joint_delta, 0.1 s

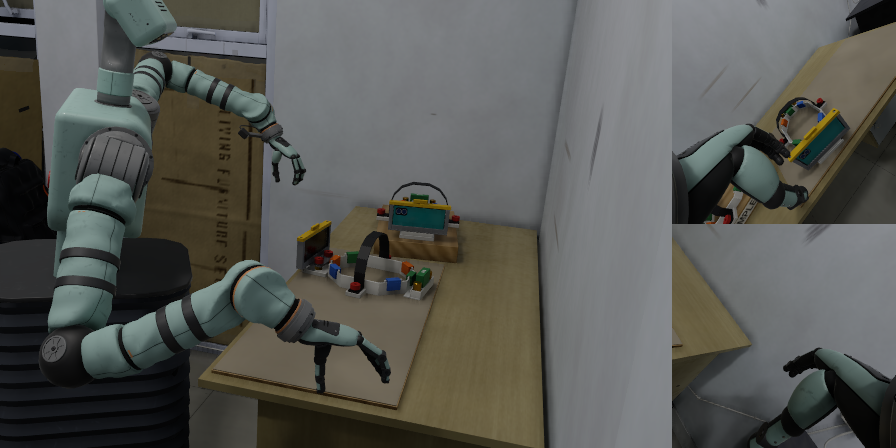R joints -10 36 37 120 62 -75 27, 388 -530 157, 30 -9 -95, 91 -27 31, 81, tips 12 -8 103, 17 87 105, 4 88 106. L joints 80 104 -88 108 134 -41 -23, 463 390 225, 2 -3 -100, -78 62 -3, 40, tips 13 -13 105, 17 -66 106, 3 -66 106. Torso joints 238. Base. Camera 103 -1387 685, 26 92 -30, 97 -25 6

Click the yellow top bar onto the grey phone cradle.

Rt500500500i500500500m500501500 L490514501493529491466501t500501500i500500500m500500500 B500500500
